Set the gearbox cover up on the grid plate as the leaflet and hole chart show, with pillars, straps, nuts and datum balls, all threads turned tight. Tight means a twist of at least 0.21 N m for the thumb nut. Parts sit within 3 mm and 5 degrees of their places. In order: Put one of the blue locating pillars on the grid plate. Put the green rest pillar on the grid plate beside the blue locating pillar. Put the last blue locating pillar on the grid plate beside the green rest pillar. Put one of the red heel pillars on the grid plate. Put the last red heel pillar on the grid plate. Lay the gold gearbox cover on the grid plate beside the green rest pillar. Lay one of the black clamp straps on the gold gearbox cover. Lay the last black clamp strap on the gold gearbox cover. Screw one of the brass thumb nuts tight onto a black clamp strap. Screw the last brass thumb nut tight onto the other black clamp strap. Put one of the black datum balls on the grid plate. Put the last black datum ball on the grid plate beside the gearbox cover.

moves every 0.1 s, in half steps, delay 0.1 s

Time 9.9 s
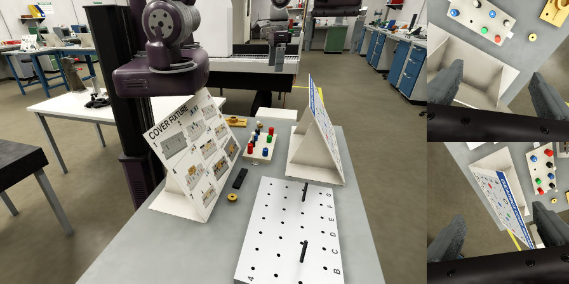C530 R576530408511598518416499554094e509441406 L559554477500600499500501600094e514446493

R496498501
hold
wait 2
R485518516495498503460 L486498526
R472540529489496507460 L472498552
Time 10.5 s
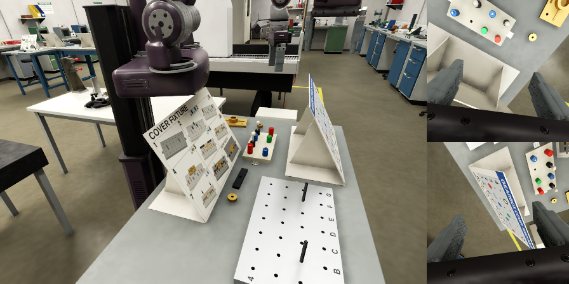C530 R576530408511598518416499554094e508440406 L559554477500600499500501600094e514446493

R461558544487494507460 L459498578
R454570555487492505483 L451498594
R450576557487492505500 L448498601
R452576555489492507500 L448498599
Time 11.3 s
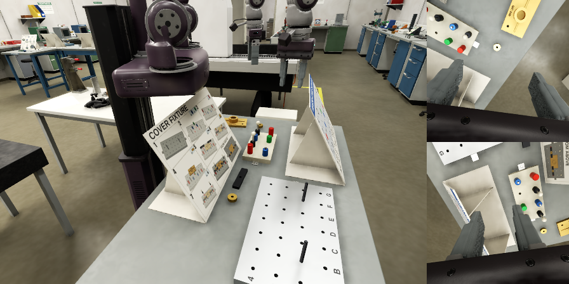C530 R559560428500600501411500545042e516447420 L541554513501600499500501600094e502440510

R466592539500492500500 L448498597
R472596536502492500500 L451498594503498503500
R476600528502492500500 L457500578
R481600523502494500500 L469500557
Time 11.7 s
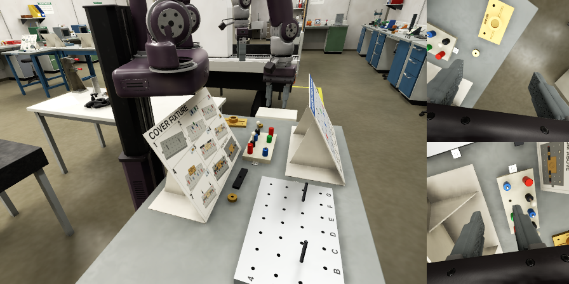C530 R552580437500600499408500540042e525459428 L531554534501600499500501600094e497439519

R485600516502494500500 L483498531
R490596509502492500500 L492498510
R495576503501494498500
R498554500501496498500
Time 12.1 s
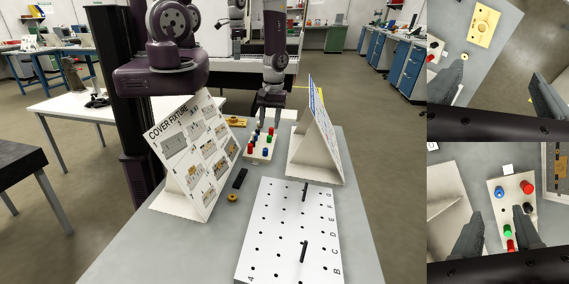C530 R549601441499600499406499535042e534476435 L527554542500600499499501600094e496439522

R498526499
R498508499
hold
hold
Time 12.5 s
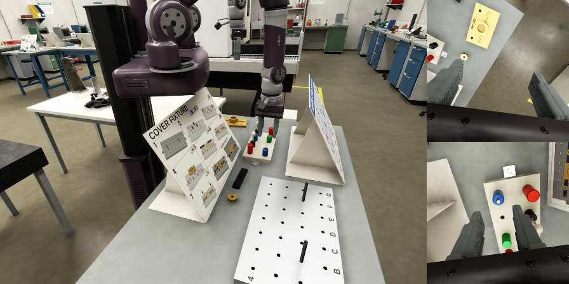C530 R548609441500600500406500533042e536483436 L527554542500600500499500600094e495439522

hold
hold
R499498496 L497496497
R499498494
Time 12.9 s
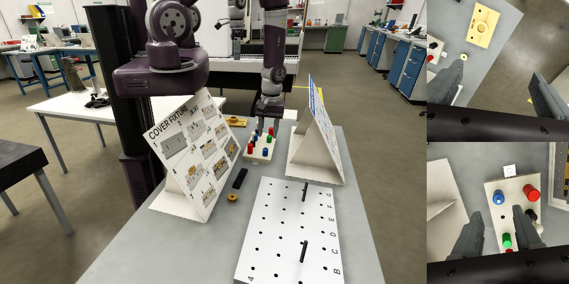C530 R549609441500600500406500533042e536483436 L527554542500600500499500600094e496439522

hold
hold
hold
R496524499
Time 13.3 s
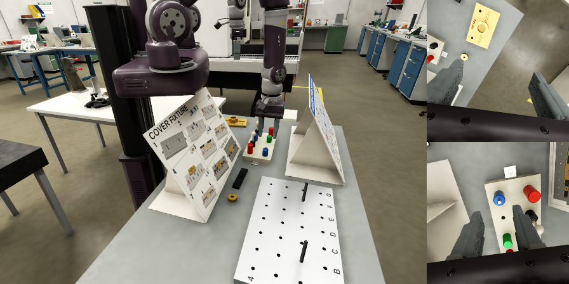C530 R549609441500600500406500533042e536483436 L527554542500600500499500600094e495439522

R494552499
R493572498e509570504 Le500498500
R495576497e500576500 Le500498500
R496562499e495564497 Le500498500
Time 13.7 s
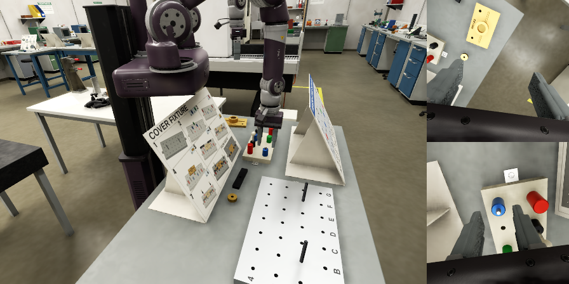C530 R548621441499600499406499533042e538492436 L527554542500600500499500600094e495439522

R498542499e493544498 Le500498500
R498520499501500498500e498522499
Re500506498
hold
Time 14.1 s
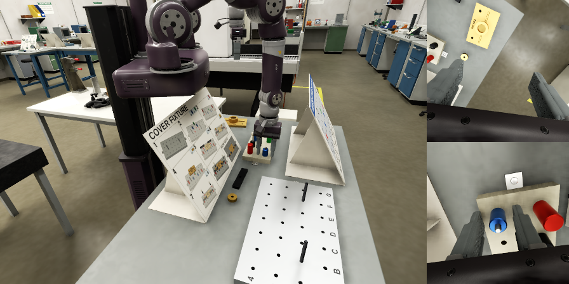C530 R548629441500600500406500533042e537502436 L527554542500600500499500600094e495438522

hold
R500498498500500500460
R500498498500500500460
R498498499500500500462
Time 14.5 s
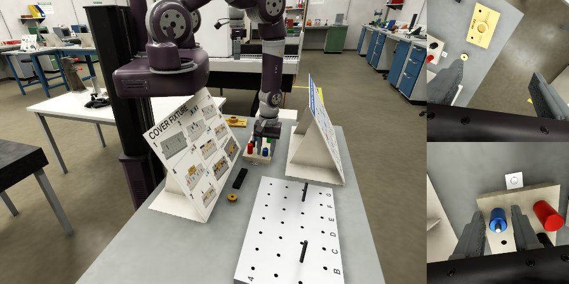C530 R548629441500600500406500533023e537502436 L527554542500600500499500600094e496439522

hold
R498494499
R498470499
R500442498
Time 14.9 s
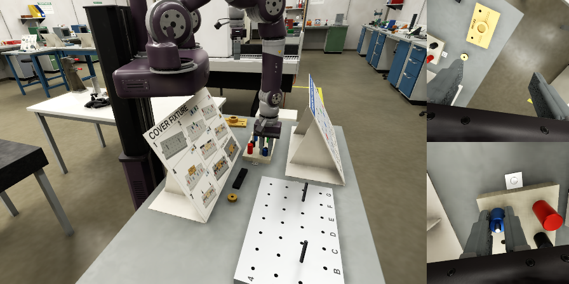C530 R548628441500600500406500533021e537502436 L527554542500600500499500600094e496439522

R498416492e476422485
R494400483e470408477 Le500498502
R490396467
R487406448
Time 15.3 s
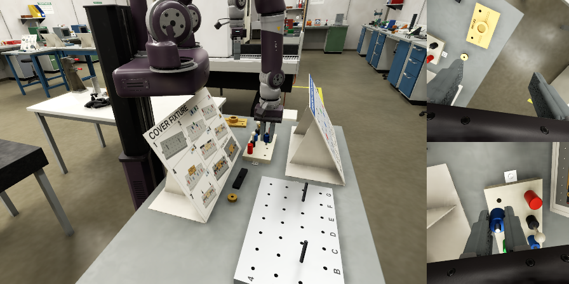C530 R547609439501600500406501533021e533486433 L527554542500600500499500600094e496438522

R481432422
R478460402
R478482392
R483496389
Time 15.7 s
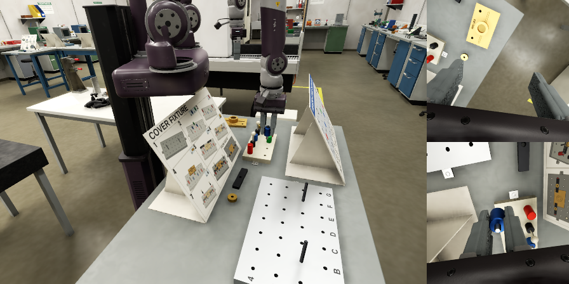C530 R544597422500600501406500533021e528472421 L527554542500600500499500600094e496438522

R493500388
R506500387e495504413
R520500388e491510420 Le498500499
R531500392
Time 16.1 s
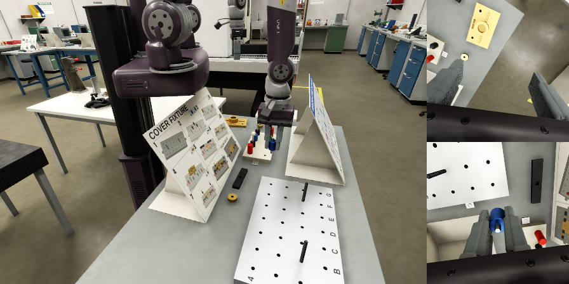C530 R544597398500600501406500533021e528471403 L527554542500600500499500600094e496439522

R544502395
R552508399
R550528410
R545552421
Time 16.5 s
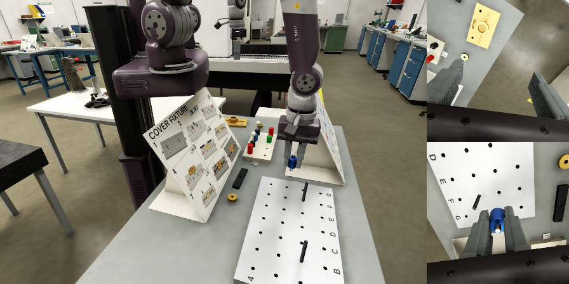C530 R554599377500600501406500533021e529476388 L527554542500600500499500600094e496439522

R531576443
R518588465
R508578482500502498500
R502554493
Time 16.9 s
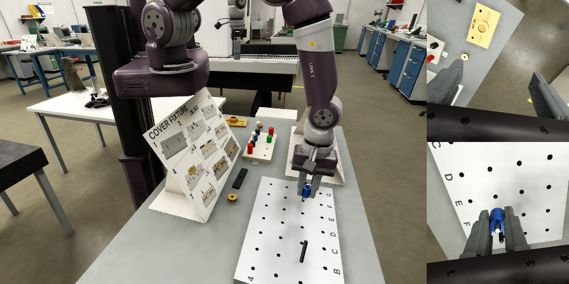C530 R560616366499600501406499533021e534492380 L527554542500600500499500600094e496439522

R500528498
hold
hold
hold
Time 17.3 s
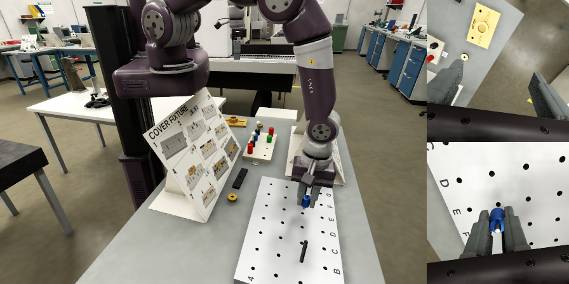C530 R560621366500600500406500534021e535500378 L527554542500600500499500600094e495439522

hold
hold
R499498502
hold
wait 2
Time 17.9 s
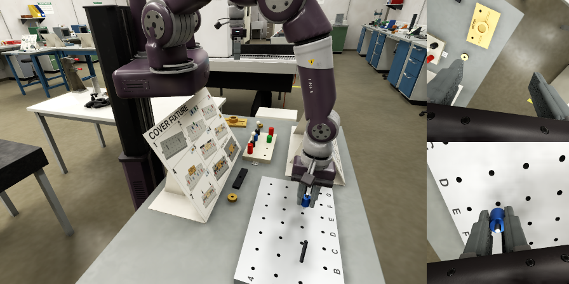C530 R560621366500600500406500534021e535500378 L527554542500600500499500600094e496439522

R498500500
R496504499
R496508499
R495510497
R498508499
